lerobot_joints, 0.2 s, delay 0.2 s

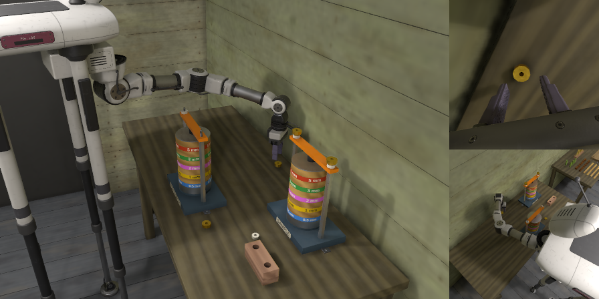R joints -8 84 97 64 92 81 0, 822 -262 820, -1 -1 -100, -83 -55 1, 48. Torso joints 664. Base. Camera -137 -1424 1673, 45 75 -49, 86 -52 0
{"j1.pos": -8.4, "j2.pos": 83.8, "j3.pos": 97.0, "j4.pos": 64.5, "j5.pos": 92.0, "j6.pos": 80.9, "j7.pos": 0.0, "grip.pos": 44, "t1.pos": 664.5, "forward.pos": 0.0, "left.pos": 0.0, "turn_left.pos": 0.0}

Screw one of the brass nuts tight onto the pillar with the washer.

{"j1.pos": -7.6, "j2.pos": 82.8, "j3.pos": 97.5, "j4.pos": 62.7, "j5.pos": 92.8, "j6.pos": 79.3, "j7.pos": 1.8, "grip.pos": 44, "t1.pos": 664.5, "forward.pos": -0.1, "left.pos": -0.2, "turn_left.pos": 0.0}
